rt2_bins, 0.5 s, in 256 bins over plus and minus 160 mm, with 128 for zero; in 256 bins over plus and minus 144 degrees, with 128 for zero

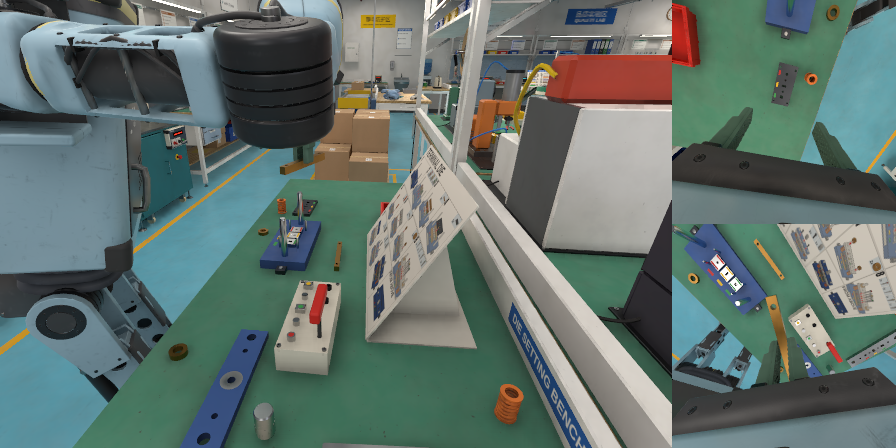R 371 -193 296, 1 1 -100, 60 -80 0, 11. L 514 255 242, 0 -1 -100, -85 52 0, 84. Base. Camera 178 -802 449, 35 84 -42, 92 -39 0

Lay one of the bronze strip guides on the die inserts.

0 132 218 152 128 128 144 255 128 128 128 128 128 128 60 128 128 128
